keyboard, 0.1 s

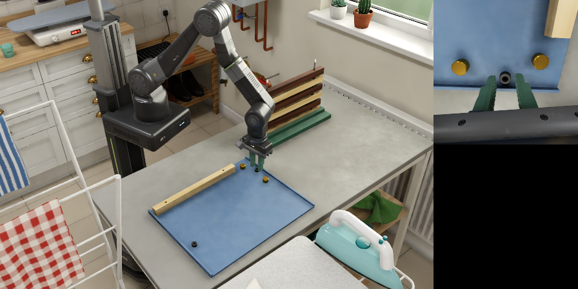R 107 1110 1332, 0 100 0, -72 0 70, 27. Base. Camera 1146, -2 60 80, 100 4 0

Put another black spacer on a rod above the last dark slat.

> f4 x27
